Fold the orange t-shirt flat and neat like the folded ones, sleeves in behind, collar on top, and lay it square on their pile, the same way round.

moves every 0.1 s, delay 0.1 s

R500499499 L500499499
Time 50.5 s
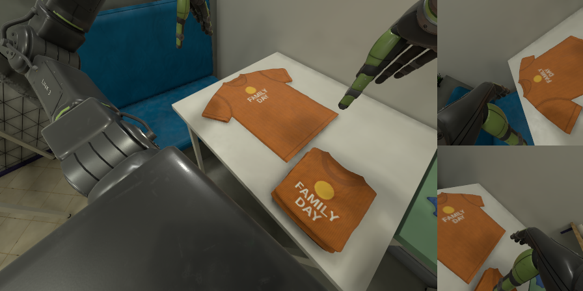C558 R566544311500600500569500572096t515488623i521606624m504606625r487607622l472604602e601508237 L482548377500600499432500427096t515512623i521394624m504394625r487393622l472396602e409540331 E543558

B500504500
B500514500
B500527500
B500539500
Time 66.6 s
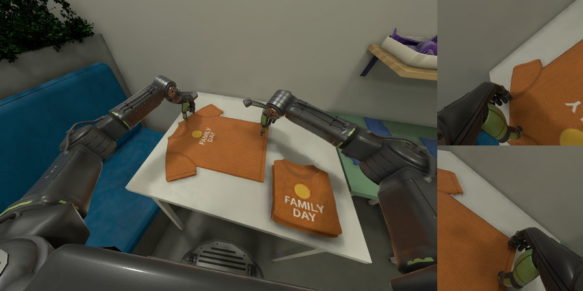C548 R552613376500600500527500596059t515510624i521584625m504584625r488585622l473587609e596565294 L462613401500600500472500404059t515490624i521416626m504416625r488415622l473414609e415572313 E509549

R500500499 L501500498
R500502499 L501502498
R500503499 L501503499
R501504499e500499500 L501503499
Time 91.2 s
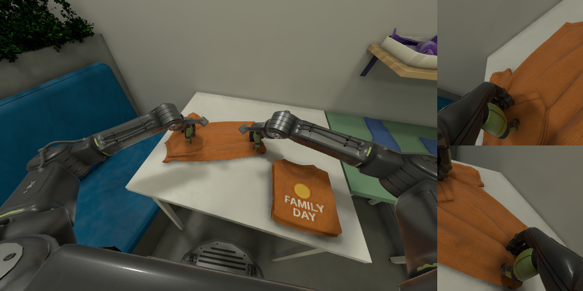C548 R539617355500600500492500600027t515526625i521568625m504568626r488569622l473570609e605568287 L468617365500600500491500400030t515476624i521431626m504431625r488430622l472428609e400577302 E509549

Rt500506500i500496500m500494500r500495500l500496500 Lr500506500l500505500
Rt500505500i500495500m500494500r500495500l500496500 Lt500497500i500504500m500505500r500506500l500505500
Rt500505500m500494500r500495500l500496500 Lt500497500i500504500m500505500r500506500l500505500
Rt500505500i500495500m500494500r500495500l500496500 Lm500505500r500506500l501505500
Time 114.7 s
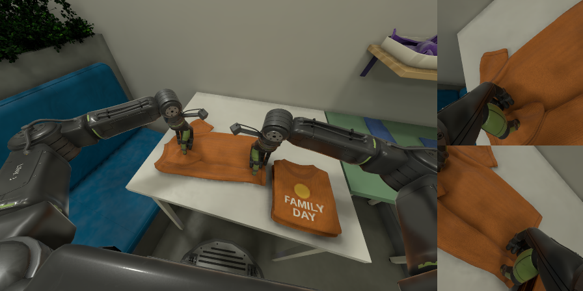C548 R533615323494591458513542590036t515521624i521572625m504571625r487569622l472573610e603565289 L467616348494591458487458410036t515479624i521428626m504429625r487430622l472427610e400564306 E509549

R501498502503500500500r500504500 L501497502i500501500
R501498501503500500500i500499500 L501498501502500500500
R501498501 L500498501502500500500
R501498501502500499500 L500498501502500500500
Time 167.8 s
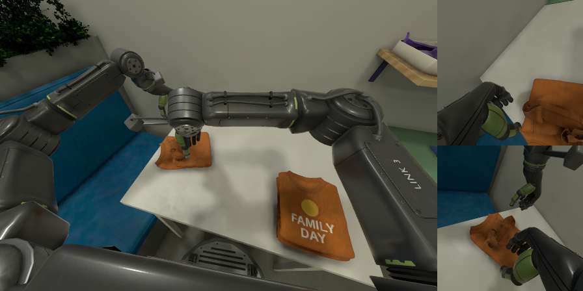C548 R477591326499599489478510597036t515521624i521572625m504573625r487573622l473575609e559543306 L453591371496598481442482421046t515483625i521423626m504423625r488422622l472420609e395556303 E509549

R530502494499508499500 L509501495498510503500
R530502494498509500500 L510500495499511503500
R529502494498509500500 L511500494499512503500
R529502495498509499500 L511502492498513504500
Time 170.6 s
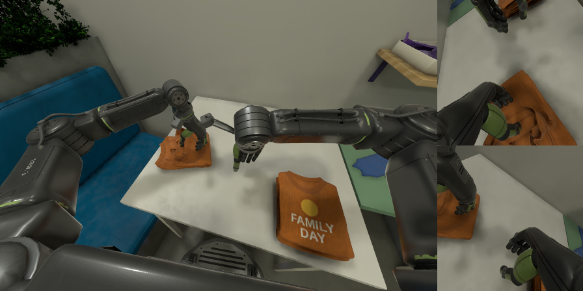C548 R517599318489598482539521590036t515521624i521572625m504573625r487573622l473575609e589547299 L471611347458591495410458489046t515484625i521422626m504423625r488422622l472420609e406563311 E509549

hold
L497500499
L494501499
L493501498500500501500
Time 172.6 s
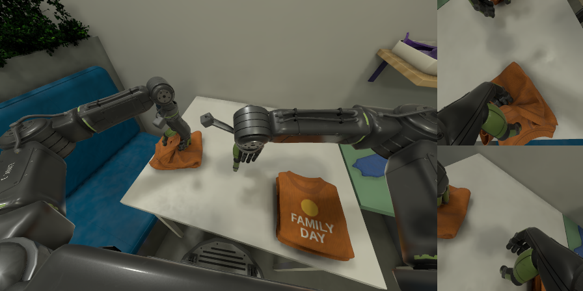C548 R517599318489598482539521590036t515521624i521572625m504573625r487573622l473575609e589547299 L455608346448585494416447490046t515484625i521422626m504422625r488422622l472420609e399561306 E509549

hold
L501499499
hold
hold
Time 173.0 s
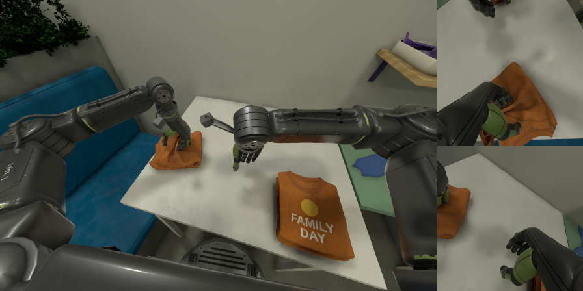C548 R517599318489598482539521590036t515521624i521572625m504573625r487573622l473575609e589547299 L455608346448585494416447490046t515484625i521422626m504422625r488422622l472420609e399561306 E509549

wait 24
L503500499
L506501500500500499500
L509501500500500498500
L510500500500500498500
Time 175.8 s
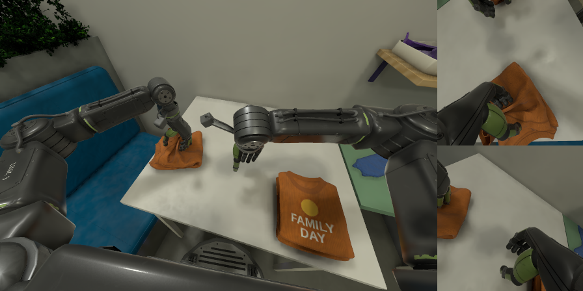C548 R517599318489598482539521590036t515521624i521572625m504573625r487573622l473575609e589547299 L456609346448585494415448490046t515484625i521422626m504422625r488422622l472420609e400561306 E509549

L510500500500500498500
L510501500500500498500
L511501500501500498500
L511500500501500498500e504498503
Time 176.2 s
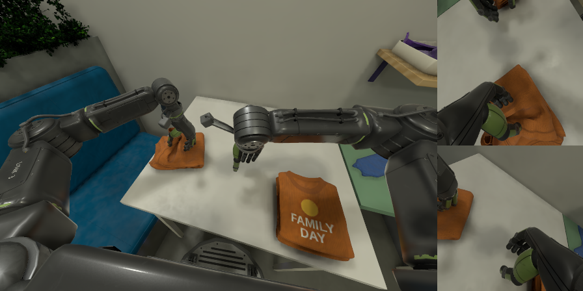C548 R517599318489598482539521590036t515521624i521572625m504573625r487573622l473575609e589547299 L460610346451587494414451490046t515484625i521422626m504422625r488422622l472420609e402562308 E509549

L511499500500500498500
R501500499 L510499500500500498500
L510499500501500497500
L510499500
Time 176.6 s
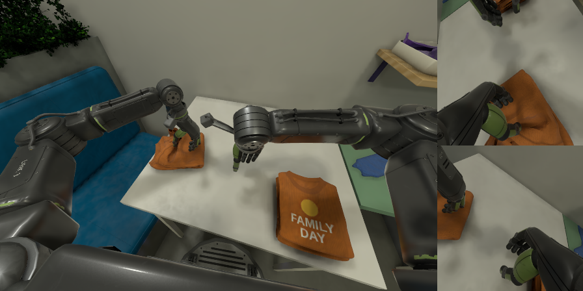C548 R517599318489598482539521590036t515521624i521572625m504573625r487573622l473575609e589547299 L465610347454588494412453490046t515484625i521422626m504422625r488422622l472420609e404562309 E509549

L509499500500500499500
L507499500500500499500
L504499499
hold
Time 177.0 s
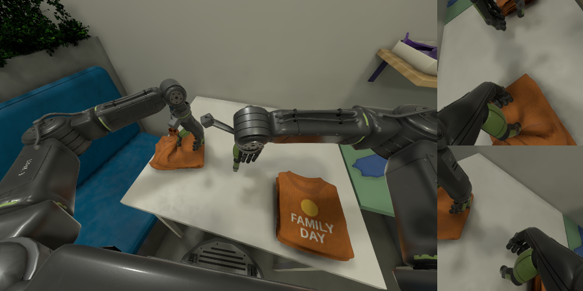C548 R517599318489598482539521590036t515521624i521572625m504573625r487573622l473575609e589547299 L469610347456590495411456490046t515484625i521422626m504422625r488422622l472420609e405562310 E509549

hold
L501492500500501498500t500496500i500505500m500505500r500505500l500504500
L502485501500503496500t500490498i500505499m500502499r500506500l500506500
L502481502501504495500t500496500i500504500m500504500r500504500l500504500
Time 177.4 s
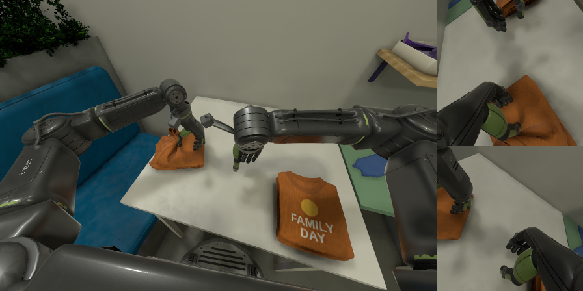C548 R517599318489598482539521590036t515521624i521572625m504573625r487573622l473575609e589547299 L469609347457590495410457490045t515483625i521423626m504423625r488423622l472421609e405562310 E509549

L503481504501504495500t500490498i500505499r500506500l500506500
L504482507500504495500t500503500i501500500r500499500l500499500
L505483510498505495500t500503500i500499500r500499500
L505485513497506495500
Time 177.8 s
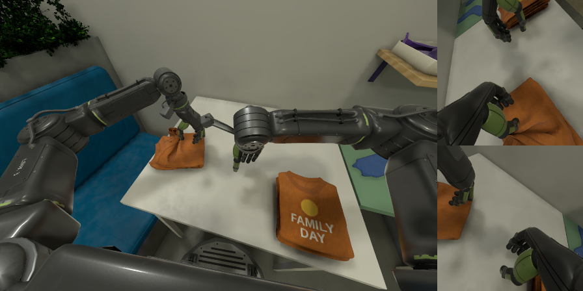C548 R517599318489598482539521590036t515521624i521572625m504573625r487573622l473575609e589547299 L470602350464593498407464495031t515474623i521429625m504427625r488429622l472427609e405560310 E509549

L506487516497505495500
L506490516497505497500
L506492514497504497500
L504495508498502498500
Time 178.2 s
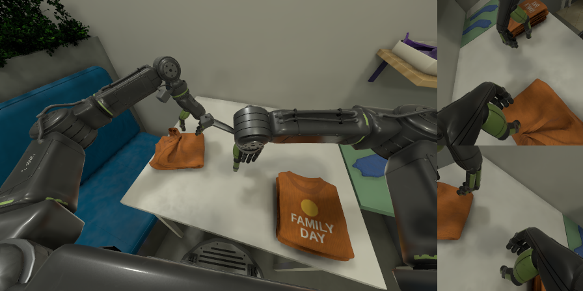C548 R517599318489598482539521590036t515521624i521572625m504573625r487573622l473575609e589547299 L473597357471596496404471505037t515479624i521427625m504427625r488427622l472424609e411559314 E509549

hold
hold
hold
L500502502501499497500
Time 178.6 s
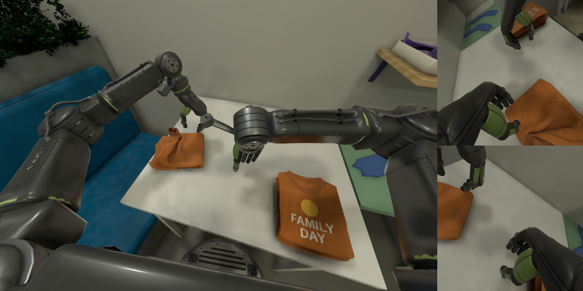C548 R517599318489598482539521590036t515521624i521572625m504573625r487573622l473575609e589547299 L474596359472596495404473507037t515479624i521427625m504427625r488427622l472424609e413559315 E509549

L499505505502498493500
L497506506502497491500
L497506506502497491500
L498507505502497491500
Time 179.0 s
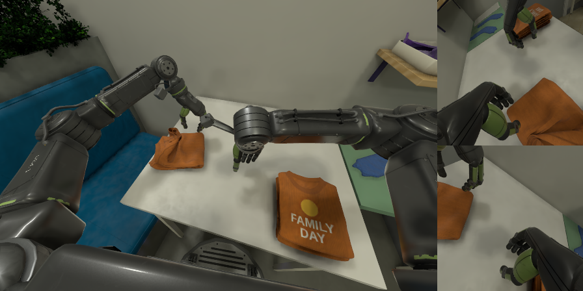C548 R517599318489598482539521590036t515521624i521572625m504573625r487573622l473575609e589547299 L473598361481598496402481504037t515479624i521427625m504427625r488427622l472424609e410561313 E509549

L498507505502496491500
L498507504502496491500
L498508504502497490500
L498508503502497490500e489508491
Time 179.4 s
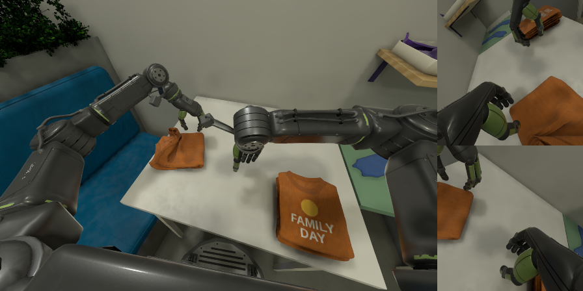C548 R517599318489598482539521590036t515521624i521572625m504573625r487573622l473575609e589547299 L473601364495600498400495498037t515479624i521427625m504427625r488427622l472424609e406566310 E509549

L497508502501496491500
L495508501501496490500
L493509500501496489500
L491508500501496491500
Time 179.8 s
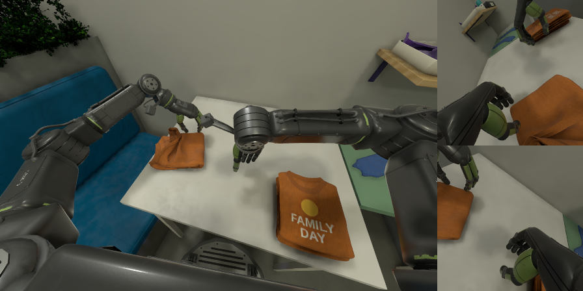C548 R517599318489598482539521590036t515521624i521572625m504573625r487573622l473575609e589547299 L472606365510599501401510493037t515479624i521427625m504427625r488427622l472424609e401570305 E509549

L490506499501497493500
L488502498
L485499498500500499500
L483498498
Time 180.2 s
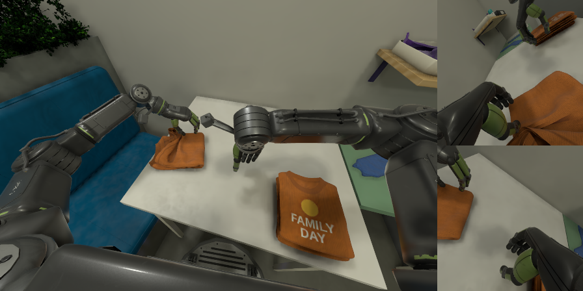C548 R517599318489598482539521590036t515521624i521572625m504573625r487573622l473575609e589547299 L467609365521598503403521489037t515479624i521427625m504427625r488427622l472424609e396573300 E509549

L481498497
L481498497
L482499497
L482500498
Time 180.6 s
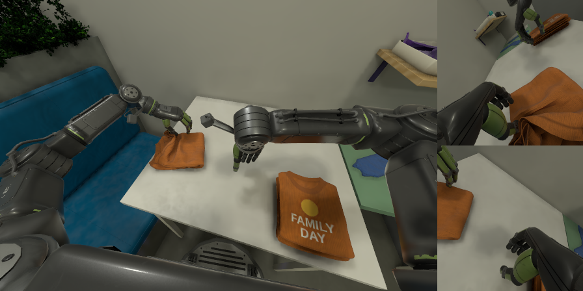C548 R517599318489598482539521590036t515521624i521572625m504573625r487573622l473575609e589547299 L459608365521598502403521489037t515479624i521427625m504427625r488427622l472424609e393573297 E509549

L483501498
L485501497
L486502497
L487502498
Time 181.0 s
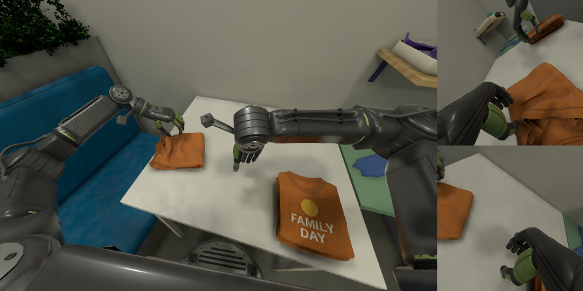C548 R517599318489598482539521590036t515521624i521572625m504573625r487573622l473575609e589547299 L451609364521598502403521489037t515479624i521427625m504427625r488427622l472424609e390572294 E509549

L488501499
L489501498
L490502498
L491503499
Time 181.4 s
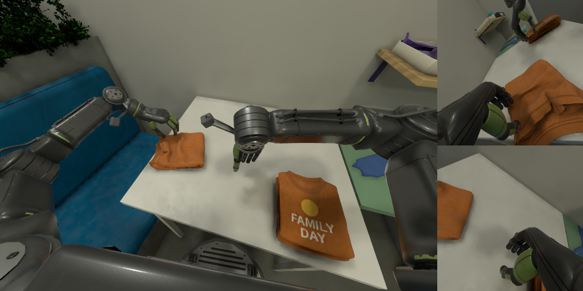C548 R517599318489598482539521590036t515521624i521572625m504573625r487573622l473575609e589547299 L445610363521598502403521489037t515479624i521427625m504427625r488427622l472424609e388572292 E509549

L493502499
L496500498
hold
hold
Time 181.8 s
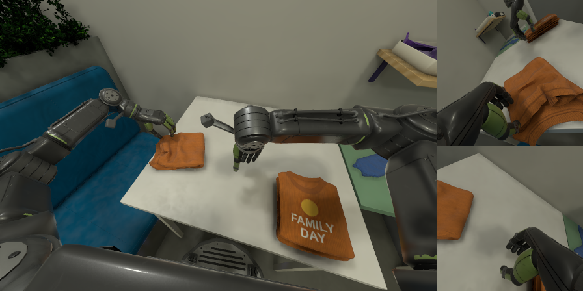C548 R517599318489598482539521590036t515521624i521572625m504573625r487573622l473575609e589547299 L442612363521598502403521489037t515479624i521427625m504427625r488427622l472424609e388573291 E509549

L501499499
Rt500495500i500505500m500505500r500505499l500505500 L501498500t500504500i500496500m500496500r500496500l501496500
R499499500501501501500 L501494500
R498499501r500504500 L501489500500501501500m500496500e500493503
R496499501501502502500l500501500 L502486501l500499500
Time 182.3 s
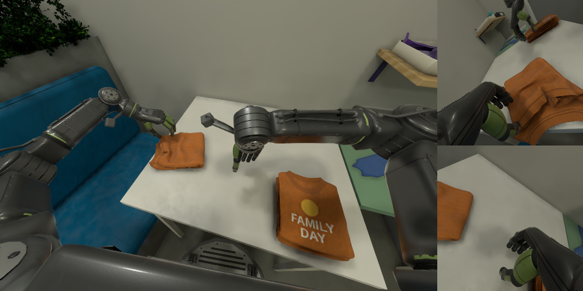C548 R517599319488598483540521589045t515517624i521577625m504577625r487577621l472580609e589547299 L442610363521598502403521489044t515482624i521424625m504424625r487423622l473421609e388572292 E509549

R495499501501503502500 L502486501500502501500
R494499502501504502500 L503487501500503502500
R493499503501504502500 L504487501499503502500
R492500503501505502500 L506488500499503502500
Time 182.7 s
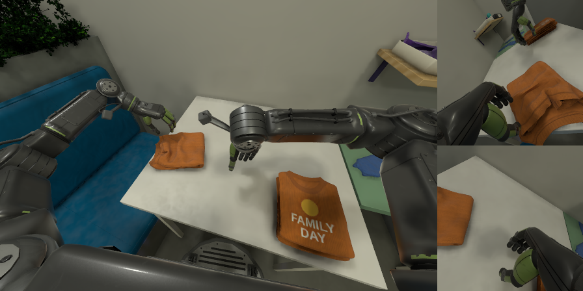C548 R514599320484598485544521588046t515516624i521577625m504577625r487578622l472580609e587548300 L442605364518598501402518492045t515483624i521423625m504423625r487423622l473420609e389569294 E509549

R491500502501505502500 L507490500499503502500
R489500502501505502500 L508492500499504502500
R488500503501506502500 L510494500499505503500
R485501504502508502500e482495506 L516495500499506503500
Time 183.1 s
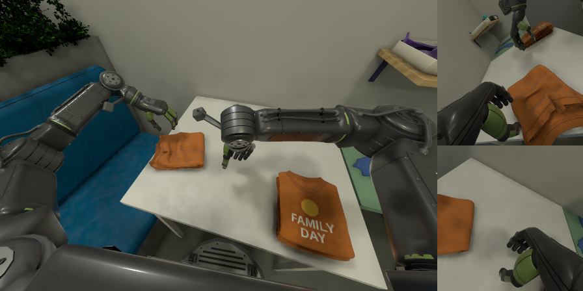C548 R509600322481597488550521584046t515516624i521577625m504577625r487578622l472580609e583549302 L445601365516599498401515498045t515483624i521423625m504423625r487423622l473420609e392568298 E509549

R482501504502509503500e479488506 L522496500499507503500
R480501504503509503500e476492506 L527496500499509504500
R479502504503509502500e474500506 L530497500498510505500
R479502504502509502500e475502505 L530497500499509505500
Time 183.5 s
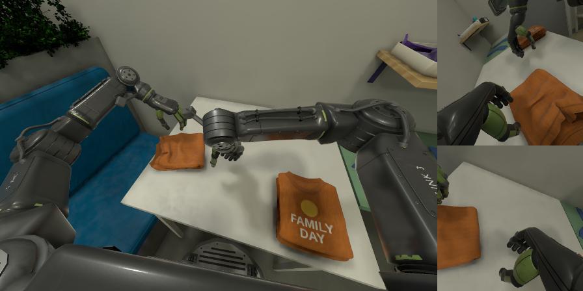C548 R500602324476597494560520578046t515516624i521577625m504577625r487578622l472580609e574547304 L455601365510599495401510510045t515483624i521423625m504423625r487423622l473420609e399567304 E509549

R480502505502509502500 L529498499499508504500
R482501505502508502500 L525498499499507504500
R483502506502507502500 L522499499499507503500
R484503507501506501500 L521502499499507503500
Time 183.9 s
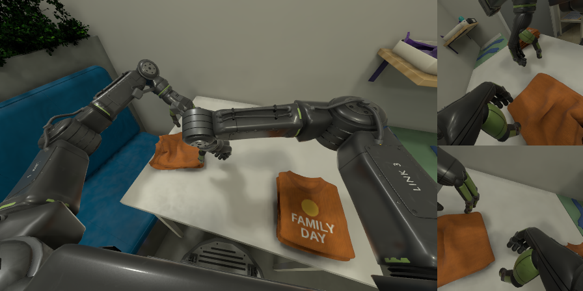C548 R492601327473596500568519570046t515516624i521577625m504577625r487578622l472580609e564547306 L465599365503600492402505520045t515483624i521423625m504423625r487423622l473420609e410565312 E509549

R485503507501506501500 L519504499500506504500
R486503507502506501500 L517506498500505503500
R488504506501505501500 L516506498500505502500
R491504504501504501500 L512506498500504502500
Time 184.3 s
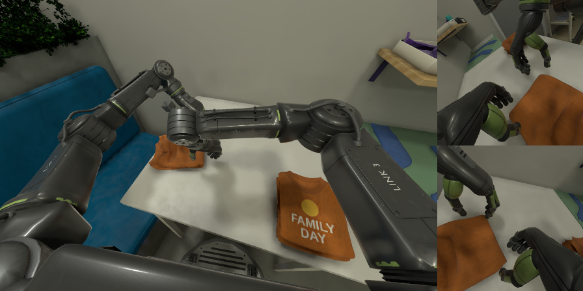C548 R485604331472596505575519563046t515516624i521577625m504577625r487578622l472580609e555549306 L474602365497600491405500530045t515483624i521423625m504423625r487423622l473420609e418565316 E509549

R493504503 L509506498500502502500
R495504502 L506506498
R497504500500500500500e496507500 L503505498
R499504500e498508500 L502505499e501500500
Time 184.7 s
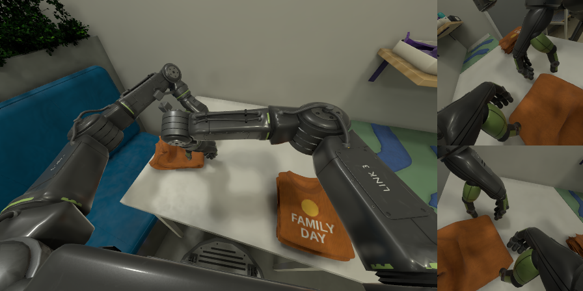C548 R481606333472596506577519562046t515516624i521577625m504577625r487578622l472580609e551550306 L477605365495599491406498533045t515483624i521423625m504423625r487423622l473420609e422566317 E509549

R500504500 L502505499
R500503500 L502504499
R500504499 L501506498
hold
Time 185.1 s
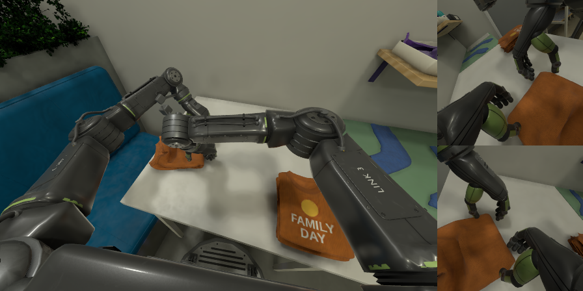C548 R481608333472596506577519561046t515516624i521577625m504577625r487578622l472580609e550553306 L478608365495599491406498533045t515483624i521423625m504423625r487423622l473420609e422567317 E509549

hold
hold
R501501499 L501501499
R501504499501500499500 L501504499
R502506499 L500506499
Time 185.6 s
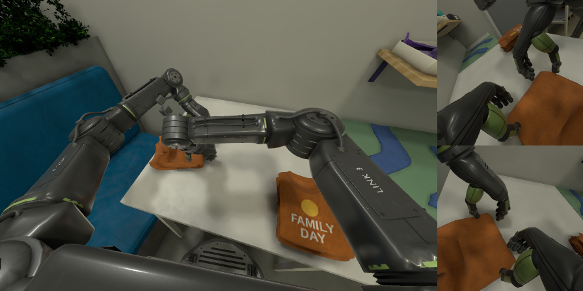C548 R481609333472596506577519562046t515516624i521577625m504577625r487578622l472580609e550554306 L478609365495599491406498533045t515483624i521423625m504423625r487423622l473420609e422567317 E509549

R502507499501500498500 L500506499
R502507499501500497500 L501507498
R501508499 L501508498
R501508500500500498500 L500509499
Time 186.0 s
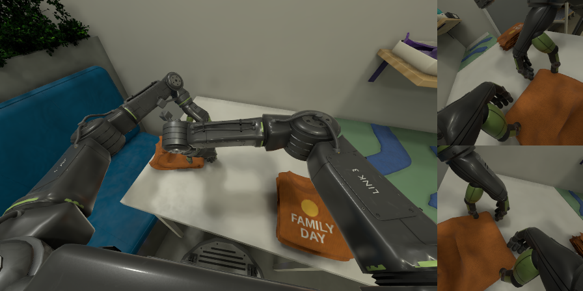C548 R481613333475597507577515562046t515516624i521577625m504577625r487578622l472580609e549555306 L478612364495599491406498533045t515483624i521423625m504423625r487423622l473420609e422569316 E509549

R502508500501500498500e497509499 L500509499
R502508499501500498500e496511499 L501508498
R502507499501500498500e496511499 L501507498
R502506499501500498500e496508499 L501505499
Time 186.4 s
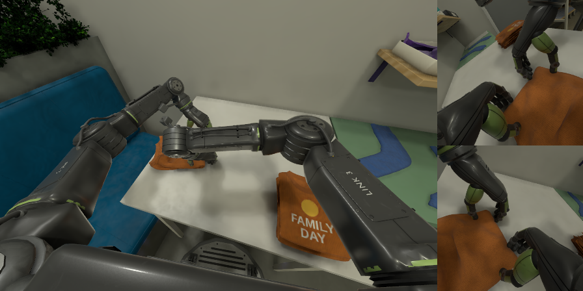C548 R482616333478597508577513562046t515516624i521577625m504577625r487578622l472580609e548558306 L478617364495599491406498533045t515483624i521423625m504423625r487423622l473420609e422571316 E509549

R501504499e498506499 L500504499
R501503499500500499500i499500500e499503499 L500503499t500501501
L500503499
hold
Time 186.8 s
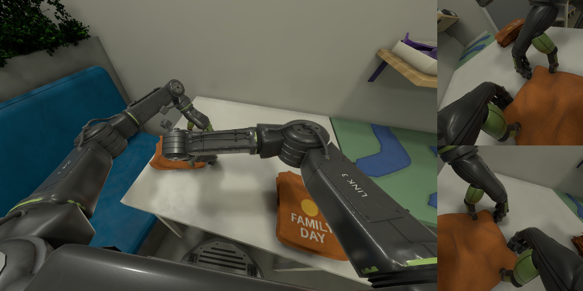C548 R482618334480598509578510562046t515516624i521577625m504577625r488577622l472580609e547561306 L478618365495599491406498533045t515483624i521423625m504423625r487423622l473420609e422572316 E509549

hold
hold
Rt500505500i500495500m500496500r500495500l500496500 Lt500495500i500505500m500505500r500505500l500505500
hold
Rl500496500 Lt500495500i500505500m500505500r500505500l500505500
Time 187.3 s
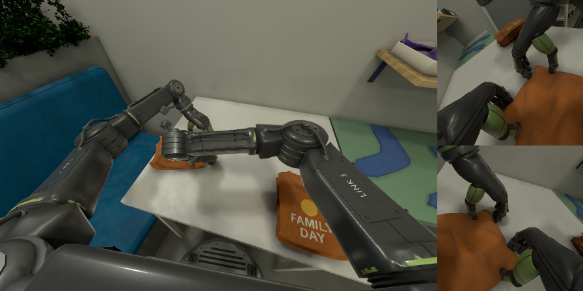C548 R482619334481598509578510562042t515518624i521575625m504575625r488575621l472578609e546561306 L478619365494599491406497533042t515482625i521425625m504425625r488425622l473423609e423572316 E509549

Rt500504500i500495500m500496500r500495500l500496500 Lt500495500i500505500m500505500r500505500l500505500
Rt500504500m500496501r500495500l500495500 Lt500495500i500505500m500505500r500505500l500505500
Ri500495500 Lt500494500i500505500m500505500r500505500l500505500
Rt500504500i500495500m500496501r500496500l500495500 Lt500493500i500506500m500505500r500505500l500505500
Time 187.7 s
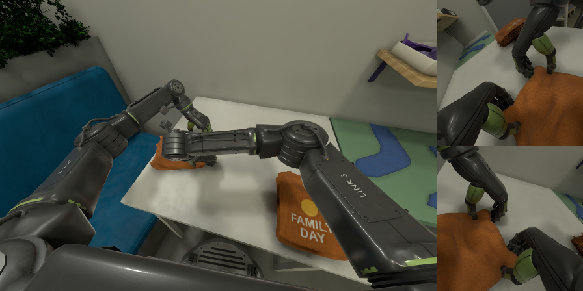C548 R482619334481598509578510562033t515522624i521570625m504570625r488569621l472572609e547561306 L478618365494599491406497533035t515481625i521431626m504431625r488431622l472429609e423572316 E509549

Rt500504500i500495500m500496500r500496500l500495500 Lt500498499i500506500m500505500r500505500l500505500
Rt500505500i500495500m500496500r500496500l500495500 Li500506500m500505500r500505500l500505500
Rt499505500i500494500m500496500r500496500l500494500 Li500506500m500506500r500505500l500505500
Rt499505500i500494500m500496501r500496500l500494500 Li500507500m500506500r500505500l500505500
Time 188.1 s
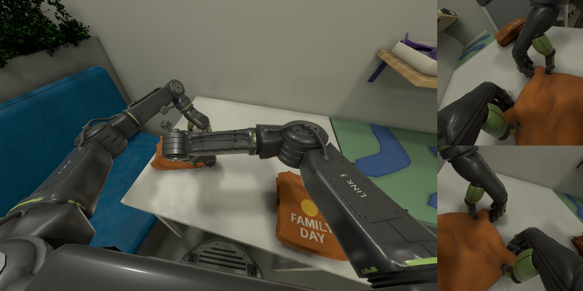C548 R482619334481598509578510562025t516525625i521565626m504565625r488565621l472567609e547561306 L478619365494599491406497533029t515481624i521436626m504436626r488437622l472435609e423572316 E509549

Rt499506500i500494500m500496501r500496500l500494500 Li500507499m500506499r500505500l500505500
Rt500506499i500493499m500496500r500496500l500494500 Lt500498500i500508499m500506499r500505500l500505500
Rt500507499i500492499m500495500r500496500l500494500 Li500508499m500506499r500505500l500505500
Rt499507500i500492500m500495500r500496500l501494500 Lm500505500r500506500l500505500
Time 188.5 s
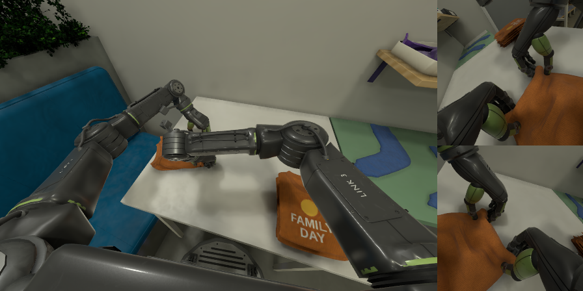C548 R482619334480598509578510562017t516529625i521560626m504561625r488560621l472559609e547561306 L478619365494599491406497533023t515482624i521443626m504443625r487443622l472441609e422572316 E509549

Rt499506500m500495500r500496500l501494500 Li500507499m500505500r500506500l500505500
Rt499501500i500491499m500494500r500496500l500494500 Li500507499m500505500r500506500l501506500
Rt499501499i500491498m500494499r500495500l500494500 Lm500505500r500505500l501506500
Ri500494498m500493499r500495500 Li500506498m500506500
